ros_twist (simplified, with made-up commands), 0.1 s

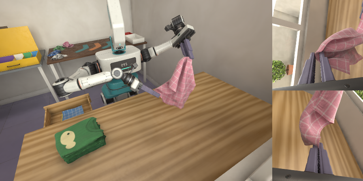R 521 44 976, 49 69 -53, 87 -33 38, 2. L 546 220 1166, 79 -29 -53, -60 -23 -77, 13. Base. Camera 1014 -312 1450, -74 34 -59, 45 89 -6

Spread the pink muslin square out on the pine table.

right_twist: {linear: {x: 0.009, y: -0.095, z: 0.142}, angular: {x: -0.41, y: -0.41, z: -0.04}}
right_gripper: {position: 0.000}
left_twist: {linear: {x: -0.017, y: 0.029, z: -0.113}, angular: {x: -0.39, y: 0.35, z: 0.00}}
left_gripper: {position: 0.007}
cmd_vel: {linear: {x: 0.000, y: 0.000}, angular: {z: 0.00}}
